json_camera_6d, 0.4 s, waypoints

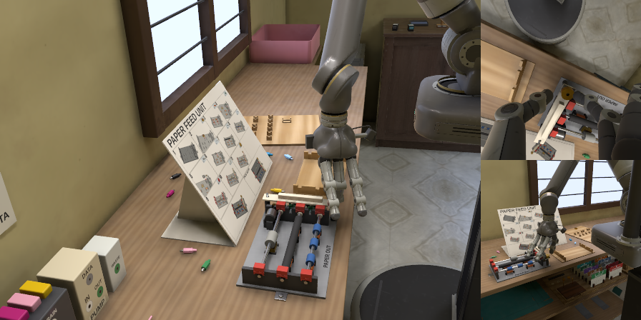R 223 75 1134, 6 90 42, 12 42 -90, 37, tips 0 -27 176, 30 124 157, 0 34 180, -30 124 157. Base. Camera 686, -6 -88 -46
{"arm": {"position": [0.223, 0.075, 1.134], "rotation": [0.991, -0.103, 0.088, 0.123, 0.416, -0.901], "gripper": 0.037, "thumb": [0.000, -0.027, 0.176], "index": [0.030, 0.124, 0.157], "middle": [0.000, 0.034, 0.180], "ring": [-0.030, 0.124, 0.157]}, "base": [0.000, 0.000, 0.000]}

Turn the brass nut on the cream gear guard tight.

{"arm": {"position": [0.248, 0.088, 1.110], "rotation": [0.992, -0.101, 0.082, 0.117, 0.421, -0.899], "gripper": 0.029, "thumb": [0.000, -0.027, 0.175], "index": [0.030, 0.125, 0.157], "middle": [0.000, 0.025, 0.177], "ring": [-0.030, 0.124, 0.157]}, "base": [0.000, 0.000, -0.002]}
